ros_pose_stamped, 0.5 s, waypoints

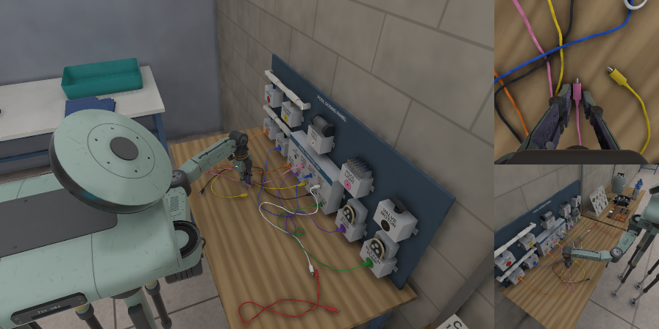R 618 498 22, 10 -14 -98, -84 -55 0, 20. Base. Camera 217 -579 1072, 27 72 -63, 94 -35 0
pose: {position: {x: 0.6180, y: 0.4980, z: 0.0216}, orientation: {x: 0.877, y: -0.473, z: 0.077, w: 0.040}}
gripper: {position: 0.0198}
base: {forward: 0.0000, left: 0.0000, turn_left: 0.000}

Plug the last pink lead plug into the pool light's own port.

pose: {position: {x: 0.6183, y: 0.4974, z: 0.0206}, orientation: {x: 0.877, y: -0.473, z: 0.077, w: 0.041}}
gripper: {position: 0.0000}
base: {forward: -0.0001, left: 0.0000, turn_left: 0.000}
